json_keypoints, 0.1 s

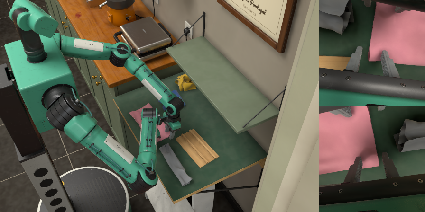R 450 -156 18, 4 6 -100, 0 -100 -6, 42. L 544 -160 20, -16 5 -99, 0 100 5, 40. Base. Camera 25 -1251 1504, 28 63 -72, 89 -45 -5
{"right": {"points": [445.8, -162.5, 138.1, 450.2, -124.8, 20.2, 450.0, -186.6, 16.6]}, "left": {"points": [562.9, -165.6, 138.6, 543.7, -130.1, 21.7, 543.9, -189.9, 18.9]}, "base": [0.0, 0.0, 0.000]}

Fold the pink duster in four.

{"right": {"points": [445.7, -162.9, 134.1, 450.2, -125.2, 16.2, 450.0, -187.0, 12.7]}, "left": {"points": [563.1, -165.5, 134.4, 544.0, -130.1, 17.5, 544.2, -190.0, 14.6]}}
